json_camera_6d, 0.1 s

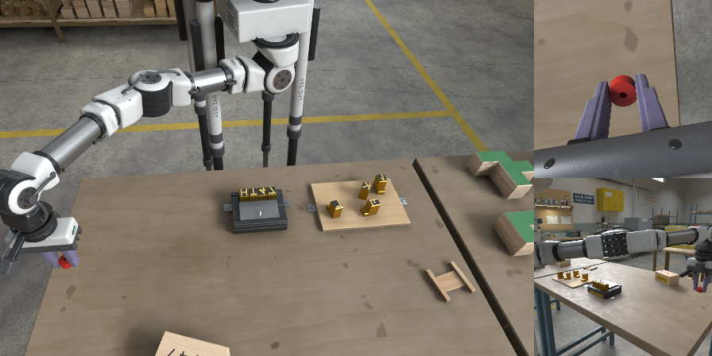R -424 174 731, -3 67 74, -99 6 -10, 25. Base. Camera 1623, 3 -67 -74
{"arm": {"position": [-0.424, 0.174, 0.731], "rotation": [0.109, 0.737, -0.667, -0.994, 0.059, -0.097], "gripper": 0.025}, "base": [0.000, 0.000, 0.000]}

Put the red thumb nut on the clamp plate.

{"arm": {"position": [-0.396, 0.160, 0.733], "rotation": [0.354, 0.698, -0.622, -0.935, 0.241, -0.261], "gripper": 0.000}, "base": [0.000, 0.000, 0.000]}
